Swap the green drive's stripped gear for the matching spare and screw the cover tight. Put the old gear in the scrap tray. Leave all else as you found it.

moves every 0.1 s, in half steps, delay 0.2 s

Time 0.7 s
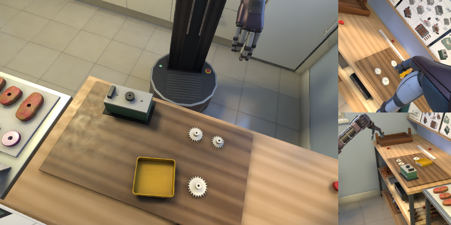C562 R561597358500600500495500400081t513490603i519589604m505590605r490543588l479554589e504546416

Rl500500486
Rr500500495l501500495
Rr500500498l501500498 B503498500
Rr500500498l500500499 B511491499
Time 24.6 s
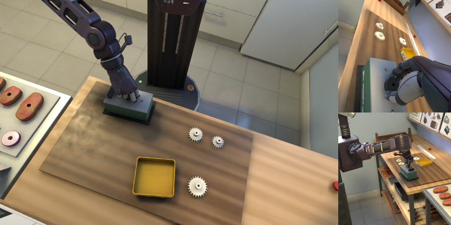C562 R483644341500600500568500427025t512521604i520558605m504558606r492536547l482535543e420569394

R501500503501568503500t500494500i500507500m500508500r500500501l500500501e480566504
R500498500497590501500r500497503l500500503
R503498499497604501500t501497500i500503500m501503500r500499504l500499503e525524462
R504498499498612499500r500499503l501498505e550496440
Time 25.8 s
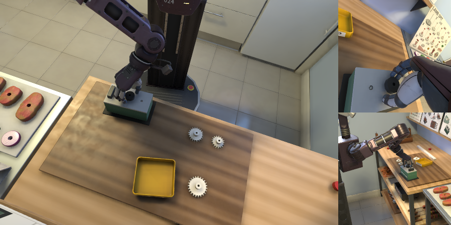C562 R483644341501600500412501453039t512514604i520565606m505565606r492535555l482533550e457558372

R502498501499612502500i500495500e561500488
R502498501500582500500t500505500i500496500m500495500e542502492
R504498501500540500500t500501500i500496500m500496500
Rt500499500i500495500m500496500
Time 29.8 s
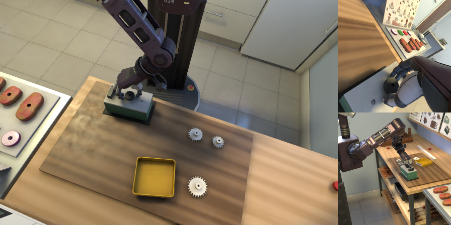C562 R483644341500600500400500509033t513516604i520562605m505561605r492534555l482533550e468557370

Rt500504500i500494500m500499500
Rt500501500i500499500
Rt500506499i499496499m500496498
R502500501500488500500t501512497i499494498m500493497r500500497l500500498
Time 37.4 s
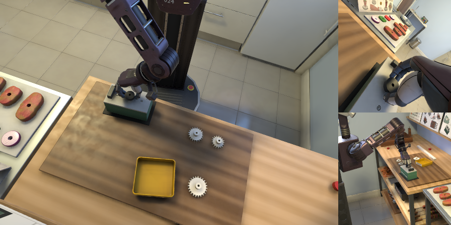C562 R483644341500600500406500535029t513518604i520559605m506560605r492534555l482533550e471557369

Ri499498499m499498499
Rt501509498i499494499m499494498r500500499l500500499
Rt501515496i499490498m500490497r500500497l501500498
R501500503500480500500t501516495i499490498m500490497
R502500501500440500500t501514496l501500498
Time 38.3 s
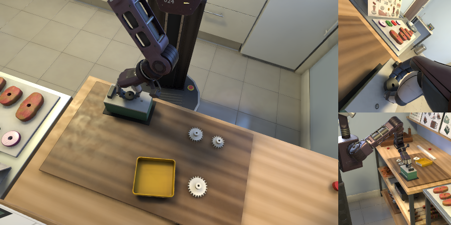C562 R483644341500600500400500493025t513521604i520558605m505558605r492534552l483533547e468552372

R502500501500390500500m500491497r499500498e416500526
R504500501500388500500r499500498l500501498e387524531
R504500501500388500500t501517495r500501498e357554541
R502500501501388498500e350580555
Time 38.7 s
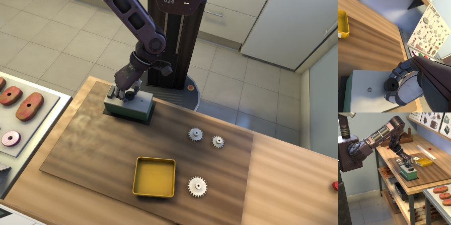C562 R483644341500600500433500425025t512521604i520558605m505558605r492534549l482533545e451553377

R502500501501388498500e359588568
R501500503500388500500e385584572
R502500501498396499500r499501499l500501499e419564562
R501502503500404500500
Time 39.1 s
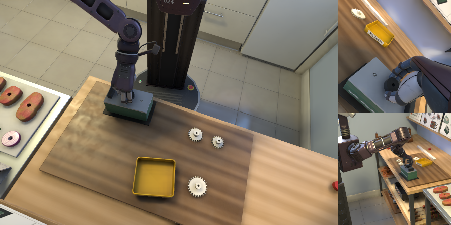C562 R483644341500600501504501400024t512521604i520558605m505558605r492535548l482534544e425569389

R501502503501414498500t501516496
R502500501500436500500t501508498i499495499m500496499e502478507
R503500499498464499500t500499500i500501500m500500501r501499501l500499501
R502500501500504500500t500498500i500503500m500502500e490520505
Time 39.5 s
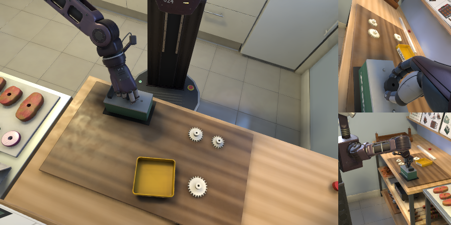C562 R483644341500600500563500422025t511521604i520557605m505558605r491535547l482535543e420569394

R501502503502544501500t500496500i500505500m500505500e481550507
R501502503502572501500t500495500i500506500m500506499r500500502l500500501e485564500
R501500498500592500500m500506499r500500503l501498502
R503496499497604501500t501497500m500503500l501499504
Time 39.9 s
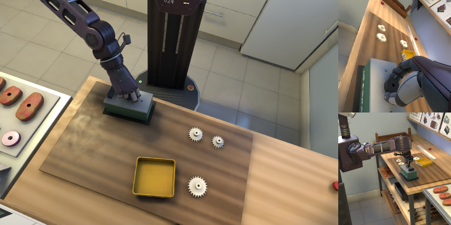C562 R483644342500600501549501413034t512517604i520562605m505563605r492534548l482534544e418577395

R504498499497612501500t501499500m500500501r499499505l500500503e554492437
R504498499498616499500l500500502e581456425
R504500499500614500500r500500504l500500501e608420423
R502498501501614503500r500500502l500500501e633400431
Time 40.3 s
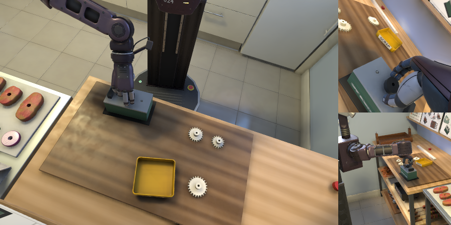C562 R483644341500600500488500401039t513514604i520565605m505565605r492534553l482533547e427577384

R500498500501614504500l500500501e638406448
R497496501501616504500l500500501e634428463
R499498502501616503500l501500501e621446476
R499496502499616502500t500503500i500496500m500495499l501500501e600468483
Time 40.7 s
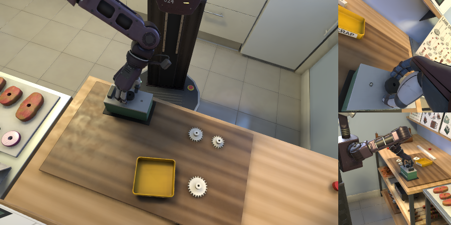C562 R483644341501600500421500438039t513514604i520565605m505564606r492534555l482533548e452560373

R502496501499614502500t500505500i500495500m500494499e576490486
R502498501500610500500i500495500l500500501e562500488
R502498501500578500500t500504500i500495500m500495500
R502498501500536500500t500503500i500495500m500496500
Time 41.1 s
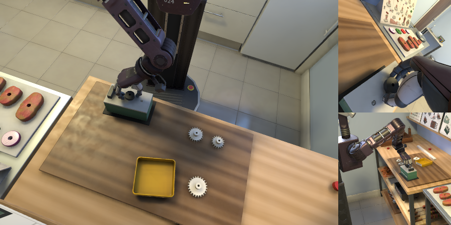C562 R483644341500600500401500513031t513517604i520561605m505560605r492534555l482533549e469557370

Rt500498500i500495500m501500500
Rt500502500i499499500m500499500
Rt501510498i499497499m500496498r500500498l500500499
Rt501514497i499496498m500494498l501500498
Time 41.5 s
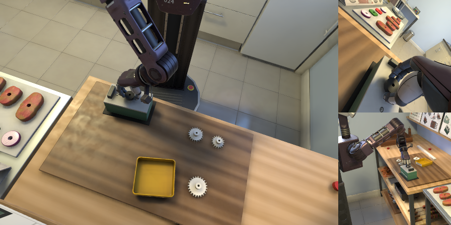C562 R483644341500600500407500538028t512517604i521557606m505558605r492533555l482533550e470557369

R504498501500496500500i499495498r500500497e508494502
R501498503500468500500t501512497i499493498m500493498l501500498
R501498503500432500500r500500498l501500498
R501498503500406500500r500500498
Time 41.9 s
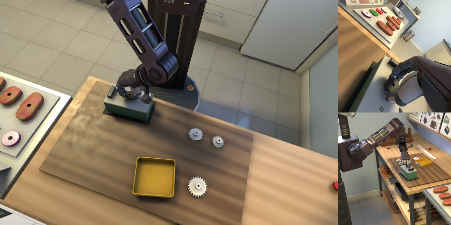C562 R483644341500600500406500535025t513520604i520557605m505558605r492533553l483533548e471556370

R502498501500398500500t500513497r500500498l500500498e467478517
R502498501500398500500t500515497i499493499m500493498r500500498l500500498e445488516
R502498501500400500500t500517495i499492498m500492497r500500498e429498517
R502498501498400499500t500518495r500500498l500501498e421502523
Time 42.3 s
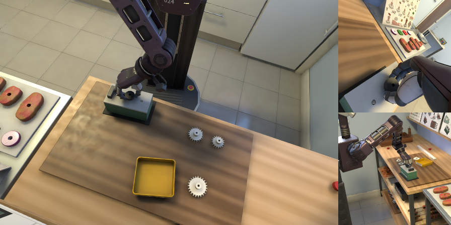C562 R483644341500600501404500472025t514520604i520557605m505557605r492533551l483533546e465552373

R504496501498402499500r500501498e405516527
R504494501498430499500m499491497e419522523
R502492501e450518513
R502494501500494500500t501515496i499493498m500492497r500501499l500501499e479508506
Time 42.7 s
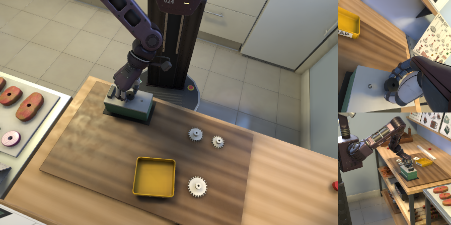C562 R483643341500600500446500416024t512520604i520556605m505557605r492534548l482534544e449554378

Rt501511497i499495499m500493498
hold
Rt501512497r499501499l500501500
hold
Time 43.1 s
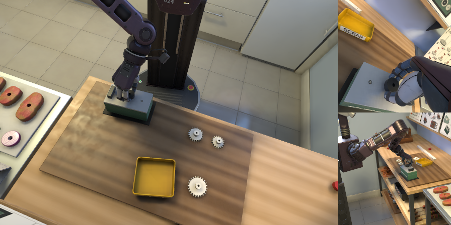C562 R483642341500600500448500414025t512520604i520556605m505557605r492535547l482535543e446555378

hold
R502498501
hold
R503498499
hold
R502500501
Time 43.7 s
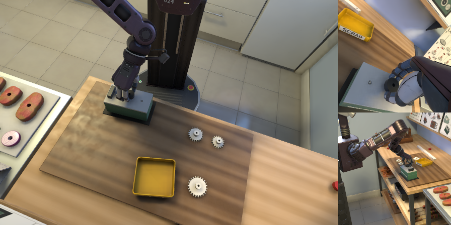C562 R483642341500600500448500415025t512520604i520556605m505557605r491535547l482535543e446555378

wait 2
R501488503
R497474503500498500500
R464460507500492500500e445488541
R425458512500486500500e397506572
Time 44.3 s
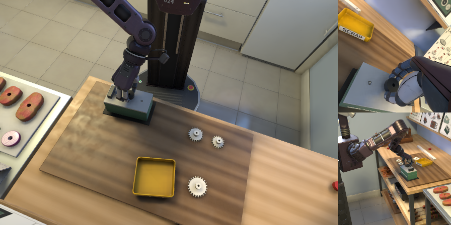C562 R483640341500600500448500414024t512520604i520556605m505557605r491535547l482535543e445554379

R390478517500482500500e358548597
R376510521500480500500t501514497i499494499r500501500e351592612
R385554520500482500500t502515496i499494498m500492497e375624603
R407590515499484502500t502517496i499493498m500491497e413630582
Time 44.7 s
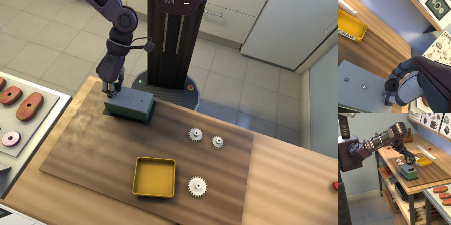C562 R467635343500600500457500410024t512520604i520556605m505557605r491535547l482535543e421562397

R441604508499490502500e453614548
R467598506499494502500e478588524
R489572503e491562508
R497548501e497540501
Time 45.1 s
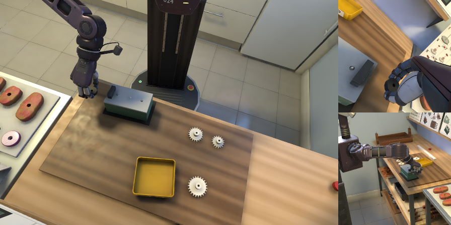C562 R450653346500600500466500406023t513521604i520556605m505557605r491536547l482535543e409584408

R502528501t501514496i499494498m500492497
R504516501t500508498i499497499m500495498
Rt500503500i500499500m500498500
Rt500499500i500501500m500501500
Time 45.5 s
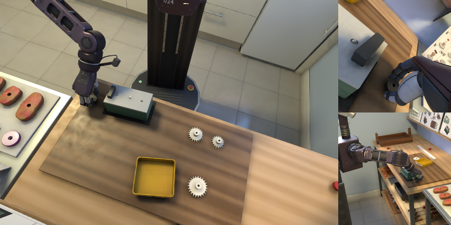C562 R449662346500600500466500406024t513521604i520556605m505557605r491536547l482535543e409590408

Rt500497500i500503500m500503500
Rt500496500i500505500m500505500
Rt500492500i500509500m500509500r500498502l500498502
Rt500495500m500506500r500497503l500499502
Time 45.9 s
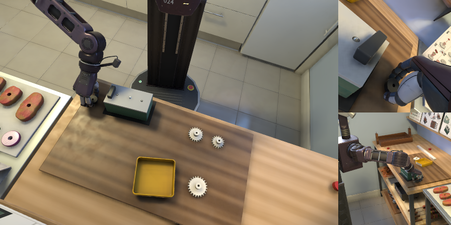C562 R449662346500600500466500406029t512518604i520558605m505560605r491536547l482535543e409590408

Rr500500504l500499504
Rr500500503l500499502
R500494500r500500502l501498503
R500488500r500500502l501499503
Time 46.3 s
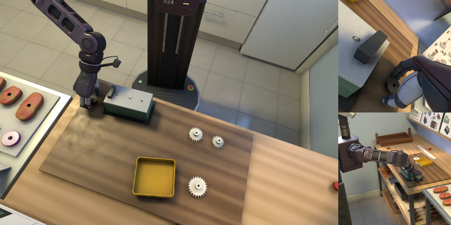C562 R449662346500600500466500406042t512513604i520566605m505566605r491535551l481534546e409590408

R502480501r500500502l501500503
R504472501
R506456500500510500500t500505500i500495500m500495500r500499503
R513432500503530499500
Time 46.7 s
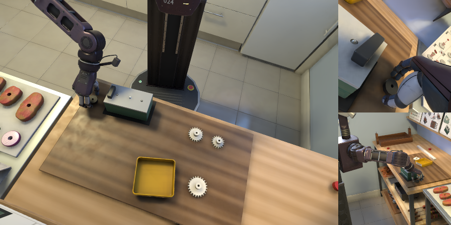C562 R449660346500600500466500406042t512512604i520566605m505566605r491534553l482533549e409588409

R521420498505550497500t500505500i500495500m500495500e521458460
R530426497508562496500t500504500i500496500m500495500e542420436
R533436496508568494500t500504500i500496500e566384424
R533440496508580494500i499499500m500498499e588364427
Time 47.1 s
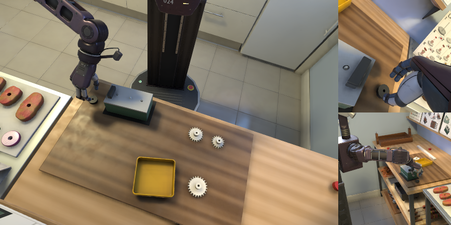C562 R452645346503600502441504419031t512518604i520561605m505560605r492533556l482533550e412580402

R537446497507596492500t501508498i499496499m500496498r500501498l500500499e605378433
R544458499505606491500t500503500i500499500m500498500r500501500l500499500e616396438
R549476499504610489500t501508498i500496499m500496499r500500498l500500499e620418446
R545498497503596490500t500501500i500500501m500500501r500500501l500500501e596456455
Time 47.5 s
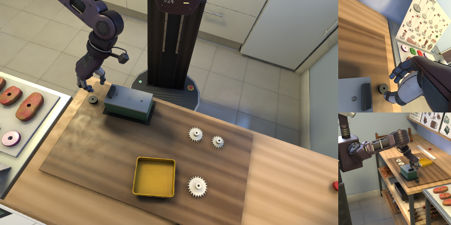C562 R458636345510599503409510460022t513523604i520557605m505557604r492534555l482533549e432556388

R537520497501572492500t500497501i500501501m500502501e558496462
R523528499499542496500
R512518502499520497500i500501500
Rt500498500
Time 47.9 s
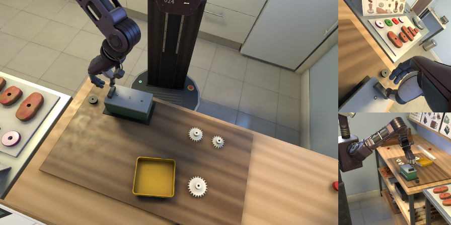C562 R467637344516599497403517518021t513524604i520557606m505556605r492534555l482533550e445552381

hold
hold
R502508501
R499520502t500505500i500495500m500495500
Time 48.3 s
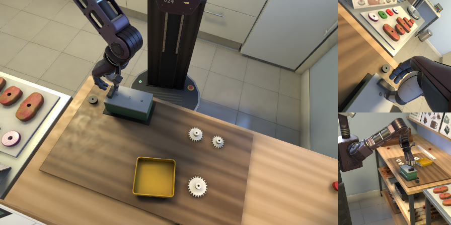C562 R468638345517598496404517523024t513521604i520558605m505557605r492534556l482533550e446552380

R501530503502498501500
R501530503t500505500i500495500m500494500
R502522501t500504500i500495500m500494500
R502512501t500504500i500495500m500494500
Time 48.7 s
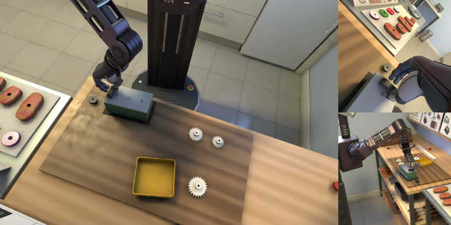C562 R467643345517599497404517522016t513525604i520554605m505553606r492534556l482533550e446555378

Rt500502500i500498500m500500499
R504502501t500506498i500498499m500497498r500500499l500500499
Rt501512496i499495498m500494497r500500497l501500498
Rt501517494i499492497m499491496
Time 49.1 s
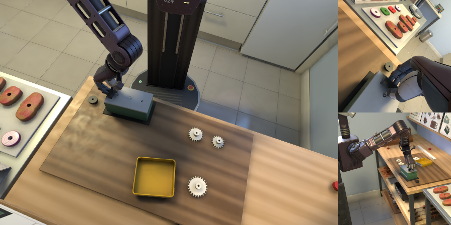C562 R467645345516599496404517522013t513526605i520551606m505551606r492534556l482533550e446556378

Rt501515494l501500498
R502494501t501516494r500500498l501500498
R504484501r500500498
R504470501r500500498l500500498
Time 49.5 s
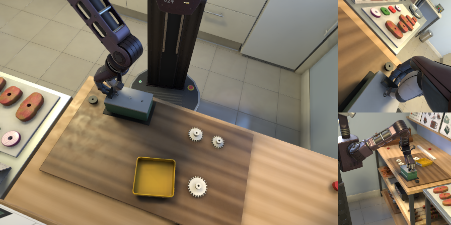C562 R467645345516599497404517522010t513528604i520550605m505550605r492534553l483533548e446556378

R501458503
R495448490498498499500t502516494m500492497r500500498l500500498
R482436465498492499500e502468520
R466440435500484500500e511474512
